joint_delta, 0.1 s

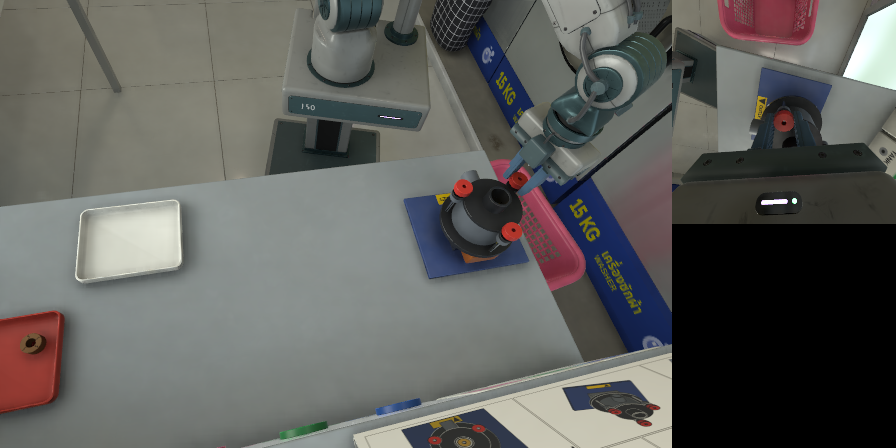R joints -23 22 18 97 -7 62 -81, 459 302 956, 0 1 -100, 83 56 1, 27. Torso joints 416. Camera 844 -38 1463, -46 7 -88, -6 99 11

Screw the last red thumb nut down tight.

R463496449498527501762473
